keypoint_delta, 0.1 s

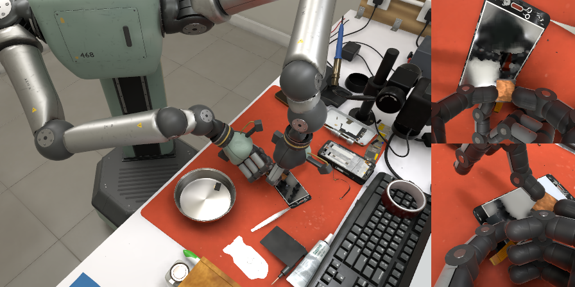R 146 721 523, 79 59 -17, -5 -21 -98, 0, tips 0 0 145, 23 11 108, 0 12 108, -23 11 108. L 169 701 481, -6 100 5, -68 0 -73, 12, tips 0 18 129, 23 -93 137, 0 -12 131, -23 -90 139. Camera 738, 0 77 64, 100 0 0

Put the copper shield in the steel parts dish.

R500502499499502501499502501t500498501i500500501m500500500r500500501 L479479476515500509503500486t500498499i500498499m500503498r500500500
